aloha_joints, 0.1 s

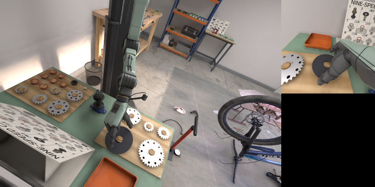R joints 25 11 84 -7 -52 50, 656 -257 50, 40 19 -90, 43 -90 0, 82, tips 19 -13 147, 20 124 149, 8 53 89, -14 48 79. Torso joints 755. Base. Camera 900 -448 637, -55 48 -68, 43 87 26
[0.445, 0.198, 1.470, -0.130, -0.904, 0.871, 0.71, 0.019, -0.013, 0.147, 0.020, 0.124, 0.149, 0.008, 0.053, 0.089, -0.014, 0.048, 0.079, 0.755, 0.000, 0.000, 0.000]

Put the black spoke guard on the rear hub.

[0.440, 0.192, 1.472, -0.134, -0.901, 0.877, 0.68, 0.019, -0.010, 0.148, 0.020, 0.122, 0.150, 0.008, 0.053, 0.090, -0.014, 0.048, 0.080, 0.755, 0.000, 0.000, 0.000]
